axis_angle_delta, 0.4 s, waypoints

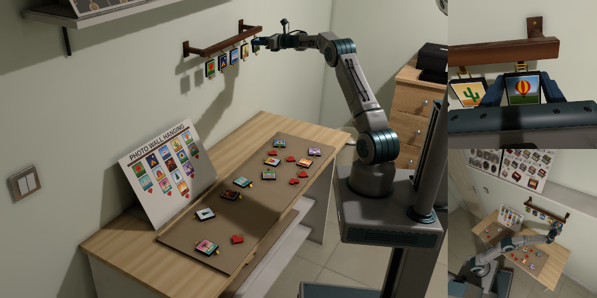R 523 -690 495, 90 -41 -12, -42 -91 0, 57. Base. Camera 388 1290 1061, 13 -85 -50, -99 -14 -1

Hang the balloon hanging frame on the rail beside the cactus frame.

position: 0.4 -0.1 -0.6; rotation: -0.44 -0.90 0.01 5.2; gripper: 4.7
base: 0.0 0.0 0.0
